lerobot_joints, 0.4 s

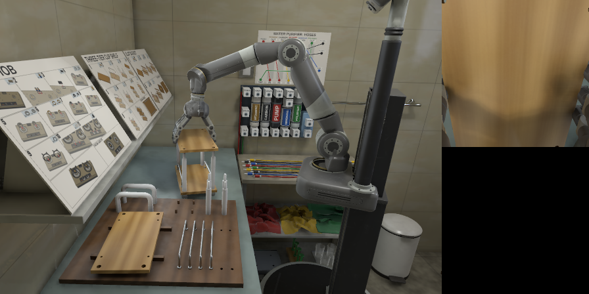R joints -7 24 -3 88 -17 76 -54, 647 58 228, 6 5 -100, 82 57 8, 152, tips 0 -90 176, 30 89 178, 0 88 178, -30 88 177. Torso joints 693. Camera 68 1226 647, 34 -88 -33, -93 -37 3
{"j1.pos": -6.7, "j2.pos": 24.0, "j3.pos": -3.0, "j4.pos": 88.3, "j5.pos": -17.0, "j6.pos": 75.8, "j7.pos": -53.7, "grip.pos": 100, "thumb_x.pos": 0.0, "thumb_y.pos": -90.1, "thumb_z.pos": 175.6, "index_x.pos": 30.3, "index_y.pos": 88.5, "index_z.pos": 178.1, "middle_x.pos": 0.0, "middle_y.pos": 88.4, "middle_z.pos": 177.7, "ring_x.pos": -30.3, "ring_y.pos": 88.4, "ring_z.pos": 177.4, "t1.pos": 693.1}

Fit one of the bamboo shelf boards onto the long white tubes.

{"j1.pos": -6.7, "j2.pos": 24.3, "j3.pos": -2.9, "j4.pos": 89.1, "j5.pos": -16.5, "j6.pos": 74.3, "j7.pos": -53.2, "grip.pos": 92, "thumb_x.pos": 0.0, "thumb_y.pos": -61.3, "thumb_z.pos": 182.8, "index_x.pos": 30.3, "index_y.pos": 73.3, "index_z.pos": 182.8, "middle_x.pos": 0.0, "middle_y.pos": 70.4, "middle_z.pos": 182.7, "ring_x.pos": -30.3, "ring_y.pos": 69.4, "ring_z.pos": 182.4, "t1.pos": 693.3}
